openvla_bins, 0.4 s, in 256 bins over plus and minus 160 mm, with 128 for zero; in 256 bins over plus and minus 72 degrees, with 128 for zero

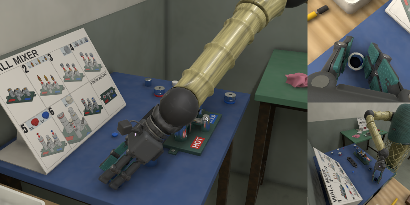R -100 169 796, -68 69 26, -11 -45 89, 34. Camera 1390, -1 -89 -45

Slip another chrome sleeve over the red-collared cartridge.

129 121 125 128 129 128 0
